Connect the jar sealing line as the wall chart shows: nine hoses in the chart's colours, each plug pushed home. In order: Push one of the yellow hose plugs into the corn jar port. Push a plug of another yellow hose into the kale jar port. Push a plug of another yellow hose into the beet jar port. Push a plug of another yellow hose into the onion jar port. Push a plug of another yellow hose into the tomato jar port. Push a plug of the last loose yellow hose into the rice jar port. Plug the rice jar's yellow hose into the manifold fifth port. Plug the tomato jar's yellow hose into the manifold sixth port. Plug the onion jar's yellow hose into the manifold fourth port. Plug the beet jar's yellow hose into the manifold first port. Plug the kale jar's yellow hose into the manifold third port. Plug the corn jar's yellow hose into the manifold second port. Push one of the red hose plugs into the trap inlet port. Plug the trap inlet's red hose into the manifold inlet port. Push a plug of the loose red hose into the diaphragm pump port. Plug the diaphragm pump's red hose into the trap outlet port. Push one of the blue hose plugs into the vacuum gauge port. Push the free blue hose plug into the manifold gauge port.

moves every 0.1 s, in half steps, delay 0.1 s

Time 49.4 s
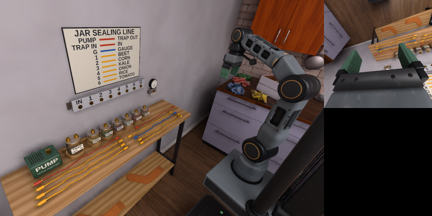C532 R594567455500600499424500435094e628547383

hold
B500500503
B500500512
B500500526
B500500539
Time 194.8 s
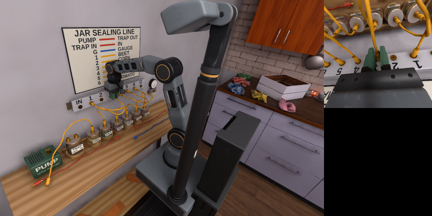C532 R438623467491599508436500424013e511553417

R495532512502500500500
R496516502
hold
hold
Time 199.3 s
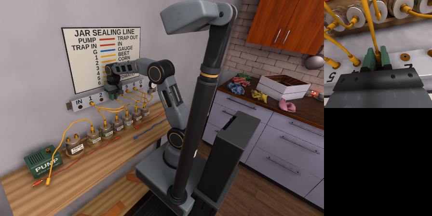C532 R433629475492600506435500424021e504558424

hold
hold
R502492498502500502500
R505470492
R508452471502498502500
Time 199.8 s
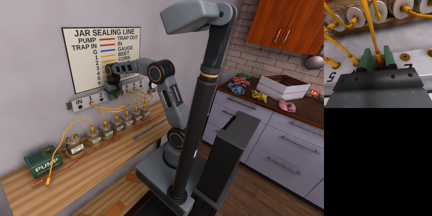C532 R433629475492599507435500424030e504558423

R503448438504494500500
R497458414506486495500
R490468409505474494500
R487480415507468491500
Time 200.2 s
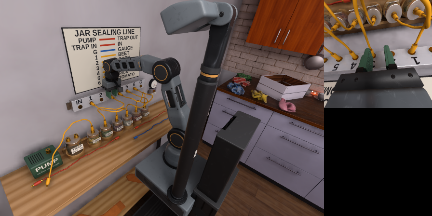C532 R434619463492599510439503421030e510554416

R487486421509466491500
R487488425509464491500
R488488427507464489500
R488488429507464489500
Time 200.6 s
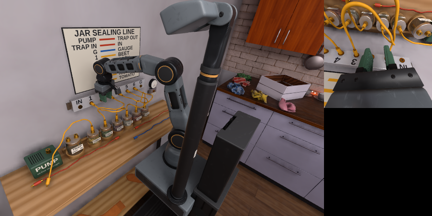C532 R431615446495599514461511409030e512552409

R488488429509464491500
R488488427509464491500
R486490429509464491500
R484494429509464491500
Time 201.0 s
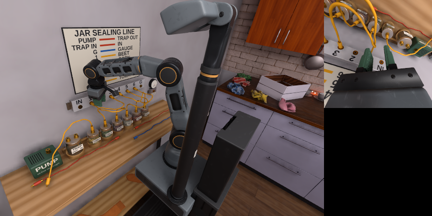C532 R429612430498598520488520403030e512551404

R482498427509466491500
R480502429509466493500
R476510432509464493500
R476518434509464491500
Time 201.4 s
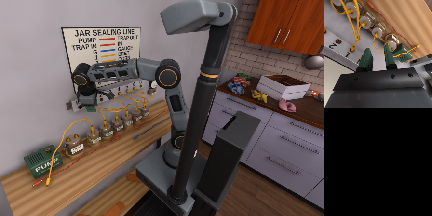C532 R425612414497596527516527405030e510552400

R472526436511464491500
R469532440511464493500
R469538444511464493500
R467542449511466493500
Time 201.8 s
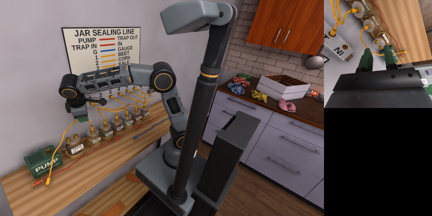C532 R419617401495594534542532415030e504554396

R466546453509466493500
R466550455509464493500
R466550455512464495500
R466550457512464495500
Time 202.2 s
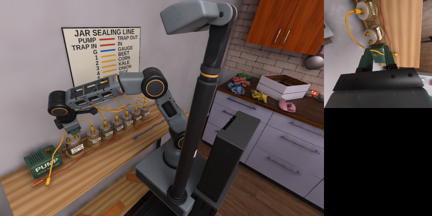C532 R411627390491591539564536432030e496559390

R464550457514464495500
R464548457514466495500
R466548455514466495500
R466550455514464495500
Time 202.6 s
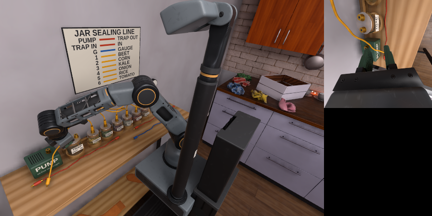C532 R404637381484588545581538455030e488566384

R466550455514464495500
R464552455512466495500
R460556451512468495500
R458562451512472495500
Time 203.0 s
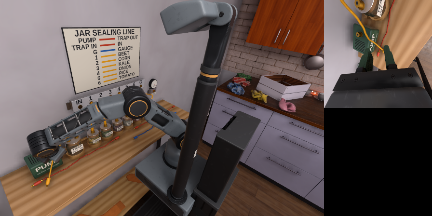C532 R396649371475584548591537482030e481574377

R460568453508478497500
R465564465504488500500
R475552484
R486538499
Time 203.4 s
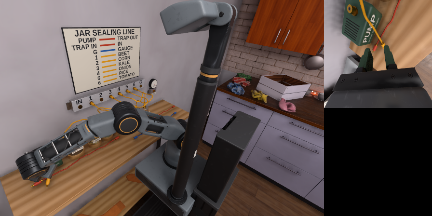C532 R388662361470582549594535499030e473589371

R494518505
hold
hold
R500514504503492494500
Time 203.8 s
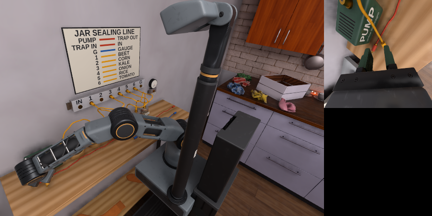C532 R386667361470582549594535499030e471593370

R499530508507486487500
R497540512508484481500
R497540512508484481500
R497542512507488485500
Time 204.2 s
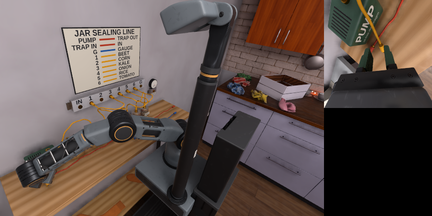C532 R385673363473582550596527508030e469597370

R495542514503494492500
R493536515
R495524510500498500500
R498510504
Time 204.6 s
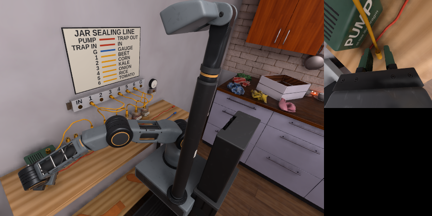C532 R384681366476583551597519514030e467604371

R500504502
hold
R500500500
R500498500500500500470
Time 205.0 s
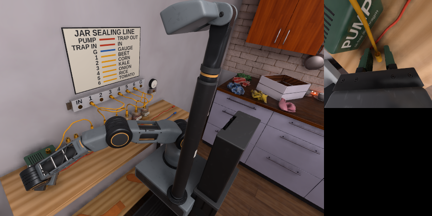C532 R384683366476583551597519515030e466604371

hold
hold
hold
hold
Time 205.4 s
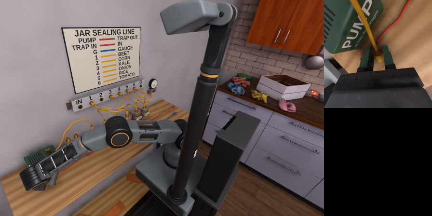C532 R384683366476583551597519515022e466604371

hold
hold
hold
R502496500
R504474502
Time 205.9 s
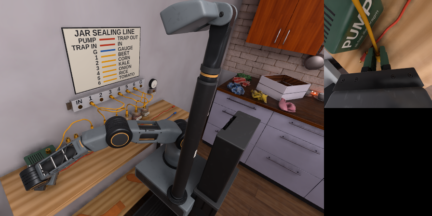C532 R384683366476583551597519515013e466604371

R508450505500502502500
R518430523496512504500
R524422540495522506500
R524428546493528509500
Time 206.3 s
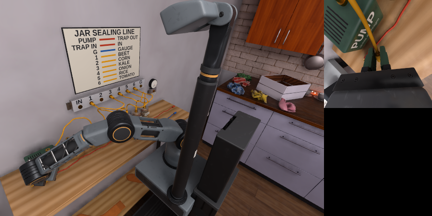C532 R386674368476583551597521512013e469596373

R522442544491534511500
R519450538489536513500
R519452538489536513500
R519454538491536511500
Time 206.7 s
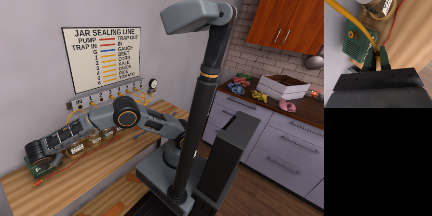C532 R391660377481584550595529487013e473583378

R517454539491536511500
R517454539491534513500
R519454536491534513500
R519454538491536513500
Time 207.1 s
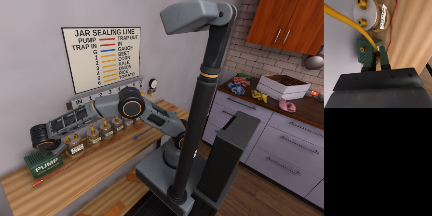C532 R395650386486586549585536461013e478576383

R517454539493536513500
R517454539493536513500
R519454536493536511500
R519454538491536511500
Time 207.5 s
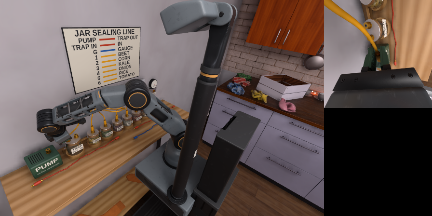C532 R399640394490588547567541438013e482570388

R520456540493536513500
R520458542493536513500
R522462544493536513500
R522466546495536512500
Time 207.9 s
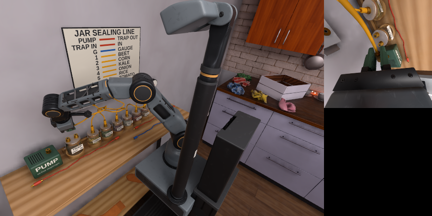C532 R403631402494590544544542421013e487565393

R522470548495536512500
R522472550495536512500
R525476552495536512500
R527480554495536512500
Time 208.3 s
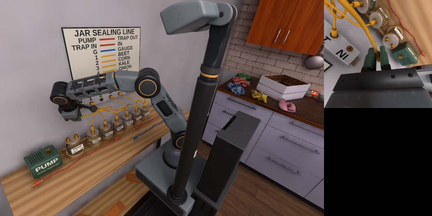C532 R408624412497591541517541411013e492561397

R525484554493536513500
R525490556495536510500
R525492556495536510500
R527496556495536512500
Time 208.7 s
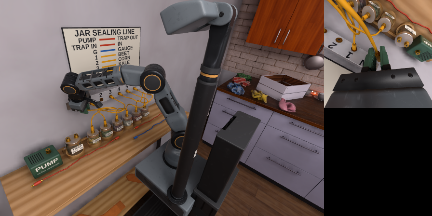C532 R413620424500592538488538408013e497558402

R527498556497536512500
R527500556497536512500
R525500558497536512500
R528502566495536512500
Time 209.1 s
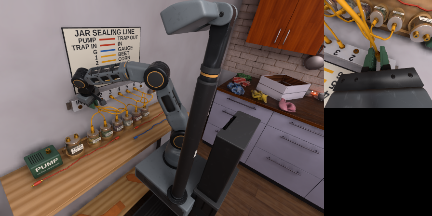C532 R419620436501594535460533414013e501556406

R530508572495534510500
R529520576499524508500
R524532572500514504500
R514538551
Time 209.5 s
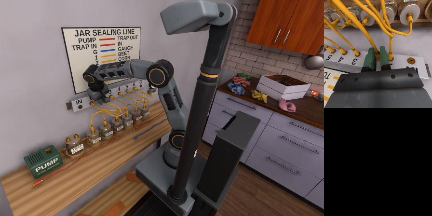C532 R425622451502595532439526425013e503555410

R502538528
R499524510
hold
hold
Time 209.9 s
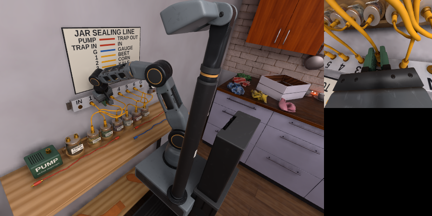C532 R427629459502595532437526427013e501557414

hold
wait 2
R500500502
R497502506498500500500
R495502508
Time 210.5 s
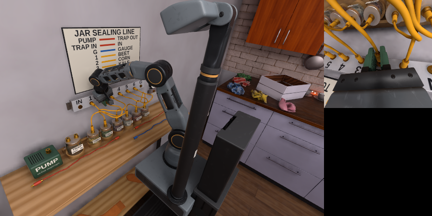C532 R427629459502595532437526427013e501557414

R493502509
R493500507
R493500507
R493500507
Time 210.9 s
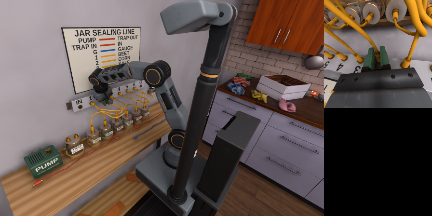C532 R425630460502595531437525427013e500558415

R493500507
R493500507
R493500507
R491502507
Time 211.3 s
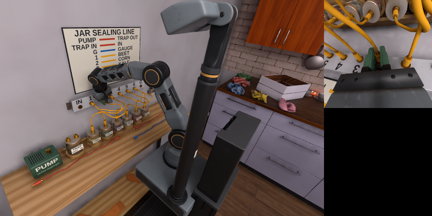C532 R425629461502595531437525427013e499558415

R493500507
R491500507
R489502509
R489502509
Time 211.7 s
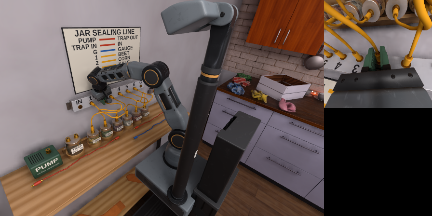C532 R424629462503595531437526427013e498559416

R485502511
R483502515
R481502516
R498502502500500500500
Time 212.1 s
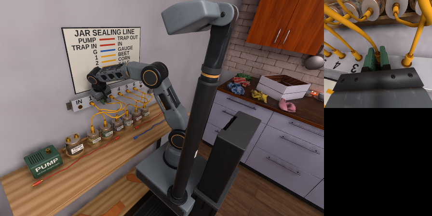C532 R423629463503595531437526427013e497560417

hold
hold
hold
hold
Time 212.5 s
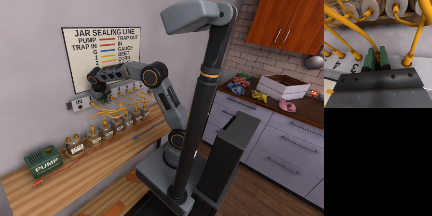C532 R423629463503595530437525427013e497560416

hold
R500500500
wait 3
R500500502500500500540
R500500502500500500540
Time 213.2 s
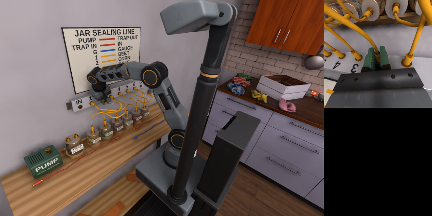C532 R423629463503595531437525427013e497560416

R500500500500500500540
R500500500500500500540
R500500500500500500540
R500500500500500500540
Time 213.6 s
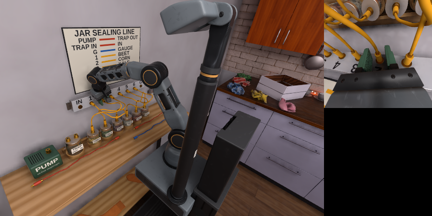C532 R423629463503595530437525427038e497560416

R500500500500500500537
hold
R500500500
hold
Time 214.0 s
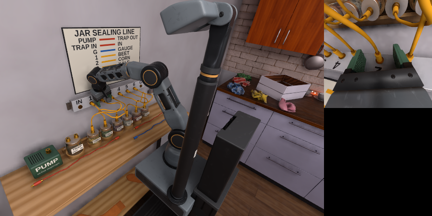C532 R423629463503595531437525427074e497560416

hold
R503484492502500500500
R508464479
R520444456498502502500
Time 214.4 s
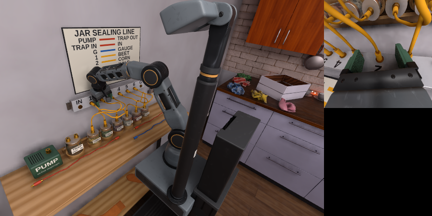C532 R423627462503595531437526427080e498559416

R533434439496506502500
R540434428492512501500
R541438422484520501500
R539446420480524504500
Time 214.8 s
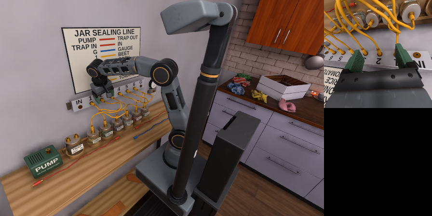C532 R430614448503596527432522430080e507553410

R537454421480528504500
R529464415478530502500
R518476410476530502500
R504490405476530502500
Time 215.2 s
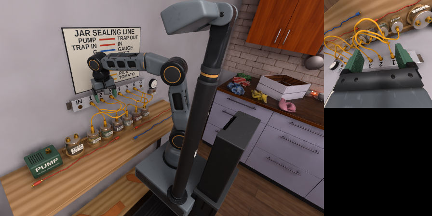C532 R437605431505599512419511443080e516550405

R494504402478530502500
R480518405478530502500
R470528410476530504500
R467536415476528504500
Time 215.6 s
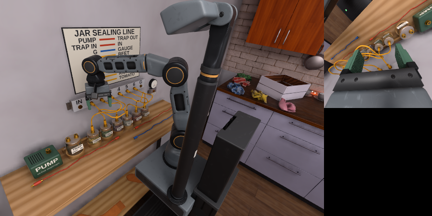C532 R435606410504600496408502461080e518549402

R463540415478528504500
R461540415478530504500
R461538417476530504500
R461538419476530504500
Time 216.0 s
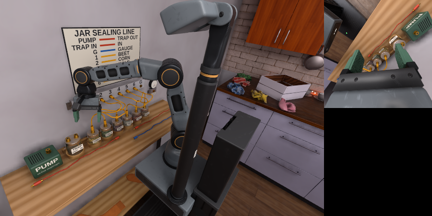C532 R427614392498598480402495482080e512551401

R461540419478530504500
R459540419478530504500
R459538419478530504500
R457540421478530504500
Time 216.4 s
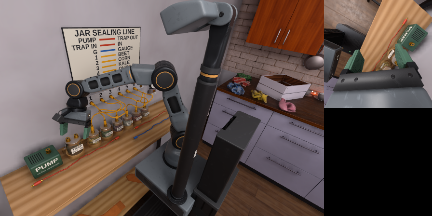C532 R419623375490594466401491505080e506553398

R455544426476530504500
R450552434476530506500
R445558447478530506500
R438562461478530504500
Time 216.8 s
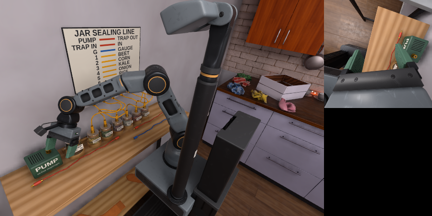C532 R409633360479587456404491528080e499557395

R435566473478530504500
R435570490478530504500
R436570504478530504500
R433572514480528506500
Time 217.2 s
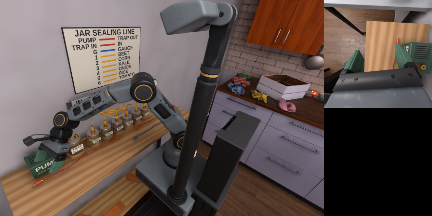C532 R396647355467579449413495549080e487565393

R431578518482526506500
R435580518486520503500
R441578515490512503500
R457566508496508502500
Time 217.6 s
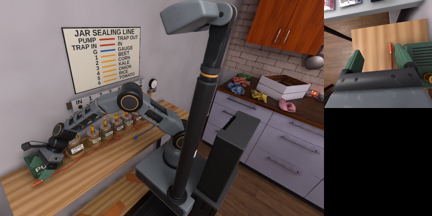C532 R382663358457572446422500562080e475577393

R474554502
R490532499
hold
R498504502
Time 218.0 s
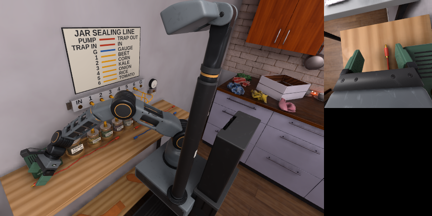C532 R378672359455571447423500564079e468587393

hold
R498502502498500500492
R498514500
R498532496498502498500
R495548494
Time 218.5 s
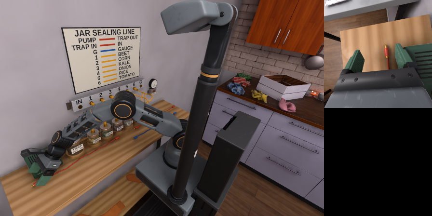C532 R378673359454571446423500564079e468587393

R497550492498502500500
R497542492
R497530494
R498516496
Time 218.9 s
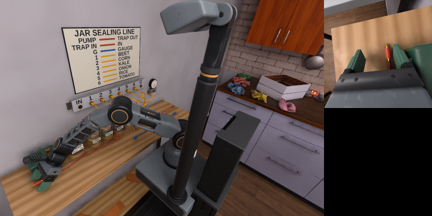C532 R377683357454571446424501565071e465594392

hold
hold
R500502500500502500460
R500502500500502500460
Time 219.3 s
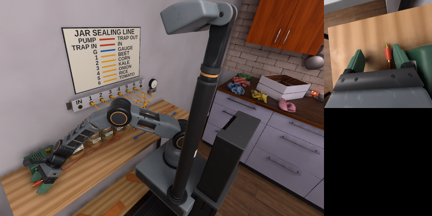C532 R376685357454571446424501565071e464595392

R500502498500500500460
R500502498500500500460
R500502500500500500460
R500502500500500500460
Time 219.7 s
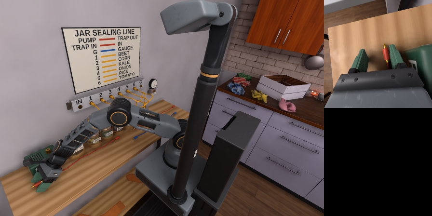C532 R376685357454571446425501566050e464595392

R500502500500500500460
R500502498500500500467
hold
hold
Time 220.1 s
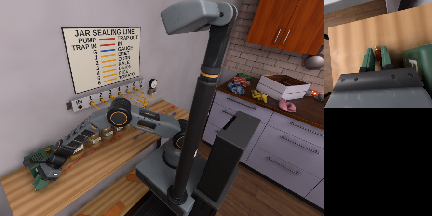C532 R377685357454571446425501566016e464595392

hold
hold
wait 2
R506478501
R518454504502500500500
